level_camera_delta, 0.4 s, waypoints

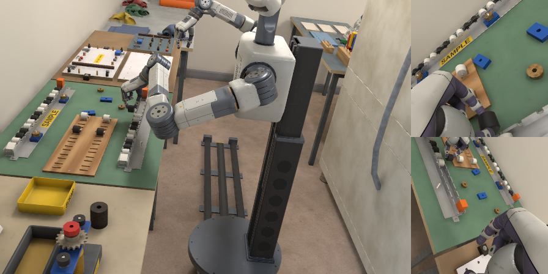R -35 589 1952, 0 100 0, -77 0 -63, 25, tips 15 19 124, 15 75 125, 6 43 74, -10 40 66, -21 39 59. L -221 745 1564, -1 100 0, 100 1 0, 11, tips 15 -26 124, 15 -60 126, 6 -45 63, -11 -43 55, -22 -42 50. Base. Camera 813, 6 48 88, 99 -12 0

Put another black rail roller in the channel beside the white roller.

R500500500500499500499t500501501m500500500r500500500l500500500 L530513535500500500489t502484496i502515495m500500500r500500500l501501501 B500501500
